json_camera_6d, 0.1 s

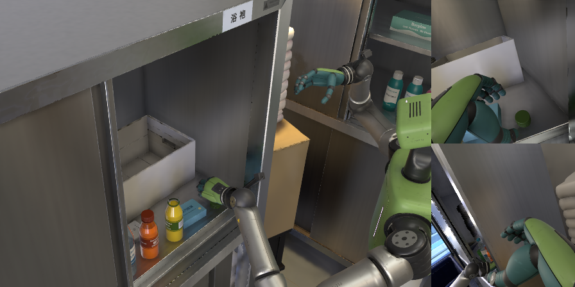R 303 -154 1460, -47 75 -46, -87 -47 11, 69, tips 15 7 125, 21 90 126, 4 93 125, -12 94 122, -28 95 107. L 4 171 1551, -5 42 90, 73 63 -26, 64, tips 15 -7 125, 21 -86 125, 4 -87 125, -12 -87 121, -26 -84 111. Camera 2151, 3 -82 -58
{"right": {"position": [0.303, -0.154, 1.460], "rotation": [0.134, -0.455, -0.880, -0.874, -0.473, 0.111], "gripper": 0.069, "thumb": [0.015, 0.007, 0.125], "index": [0.021, 0.090, 0.126], "middle": [0.004, 0.093, 0.125], "ring": [-0.012, 0.094, 0.122], "little": [-0.028, 0.095, 0.107]}, "left": {"position": [0.004, 0.171, 1.551], "rotation": [0.684, -0.647, 0.337, 0.728, 0.634, -0.261], "gripper": 0.064, "thumb": [0.015, -0.007, 0.125], "index": [0.021, -0.086, 0.125], "middle": [0.004, -0.087, 0.125], "ring": [-0.012, -0.087, 0.121], "little": [-0.026, -0.084, 0.111]}}

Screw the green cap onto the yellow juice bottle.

{"right": {"position": [0.299, -0.128, 1.429], "rotation": [0.135, -0.455, -0.880, -0.908, -0.413, 0.074], "gripper": 0.078, "thumb": [0.015, 0.000, 0.124], "index": [0.021, 0.093, 0.125], "middle": [0.004, 0.094, 0.125], "ring": [-0.013, 0.095, 0.122], "little": [-0.028, 0.095, 0.106]}, "left": {"position": [0.003, 0.164, 1.565], "rotation": [0.809, -0.496, 0.315, 0.587, 0.686, -0.430], "gripper": 0.064, "thumb": [0.015, -0.007, 0.125], "index": [0.021, -0.086, 0.125], "middle": [0.004, -0.086, 0.125], "ring": [-0.012, -0.087, 0.121], "little": [-0.027, -0.087, 0.109]}}
